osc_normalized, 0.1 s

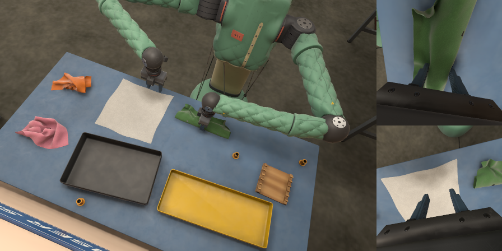R 583 -335 122, 0 0 -100, -1 100 0, 50. L 618 -48 17, 0 -1 -100, 100 -2 0, 49. Base. Camera 1199 -26 1089, -45 -8 -89, -35 93 9

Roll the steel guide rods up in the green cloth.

[0.000, 0.000, 0.000, 0.000, 0.000, 0.000, 0.09, 0.003, 0.001, 0.005, 0.000, 0.000, 0.000, 0.28, 0.000, 0.000, 0.000]
